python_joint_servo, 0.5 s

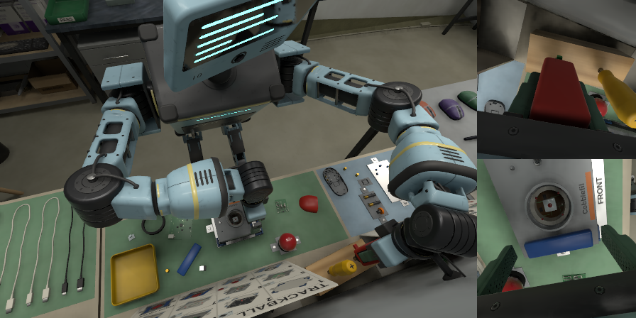R joints 138 13 -99 104 -78 82 -1, 441 3 66, 0 0 -100, -100 1 0, 107. L joints 144 27 -104 60 108 -95 38, 648 243 164, -1 -1 -100, 12 -99 1, 42. Torso joints 303. Base. Camera 639 -105 727, -50 17 -85, 29 96 3
right.servo_j([2.406, 0.233, -1.725, 1.812, -1.361, 1.426, -0.012])
right.gripper.move(0.107)
left.servo_j([2.506, 0.479, -1.810, 1.048, 1.887, -1.658, 0.666])
left.gripper.move(0.042)
torso.move(0.303)
base.move(0.000, 0.000, 0.000)

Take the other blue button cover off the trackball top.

right.servo_j([2.370, 0.230, -1.753, 1.818, -1.405, 1.396, -0.002])
left.servo_j([2.507, 0.478, -1.811, 1.047, 1.887, -1.658, 0.666])
left.gripper.move(0.029)
